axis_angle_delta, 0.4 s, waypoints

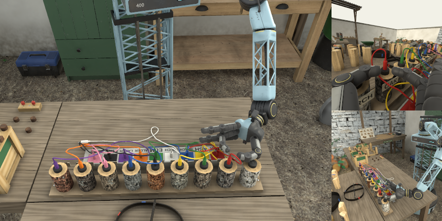R 874 98 947, 60 -80 -1, -80 -60 1, 25, tips 0 -26 158, 30 123 159, 0 22 160, -30 128 153. Camera 1418 -292 1751, -70 19 -69, 28 96 -1

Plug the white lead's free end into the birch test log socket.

position: -7.5 -1.3 2.5; rotation: 0.84 0.54 -0.01 6.6; gripper: 2.2; thumb: 0.0 0.2 0.0; index: 0.0 0.2 -0.2; middle: 0.0 0.0 0.0; ring: 0.0 -0.4 0.4
